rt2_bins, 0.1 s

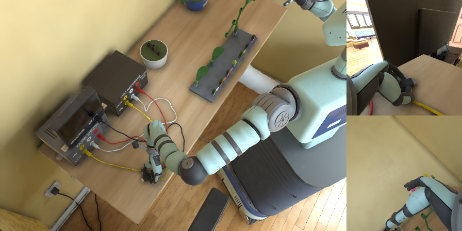R 489 -127 325, 7 99 12, 98 -9 19, 81, tips 13 -10 103, 18 89 104, 3 90 105. L 116 662 0, -15 62 -77, 97 23 -1, 10, tips 15 -21 92, 15 -50 93, 5 -37 58. Base. Camera -211 701 1182, 41 -20 -89, -44 -90 0

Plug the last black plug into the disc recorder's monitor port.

0 128 129 128 128 128 128 0 128 128 128 128 128 128 128 128 128 128 129 133 128 128 128 255 128 128 128 128 128 128 128 128 127 128 128 128
